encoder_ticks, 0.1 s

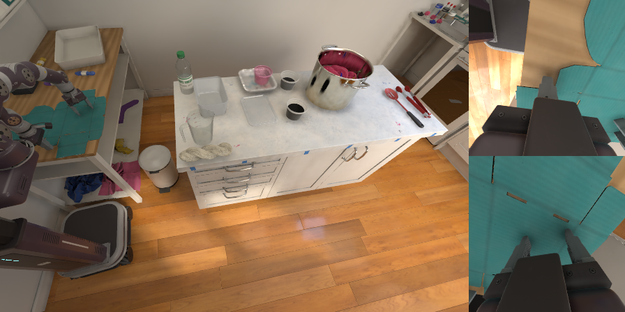R joints 3 68 31 34 0 46 -37, 578 -213 15, 0 0 -100, 56 -83 0, 71. L joints -46 50 26 94 0 10 135, 316 -76 25, 1 0 -100, 100 -1 1, 0. Torso joints 778. Base. Camera -510 -816 907, 51 -18 -84, -27 -96 4
2078,2825,2400,2440,2048,2573,1628,71,1525,2616,2342,3116,2047,2161,3588,0,778,0,0,2048

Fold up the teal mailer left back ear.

2077,2838,2400,2435,2044,2564,1633,71,1529,2638,2344,3098,2053,2155,3577,0,777,0,0,2048
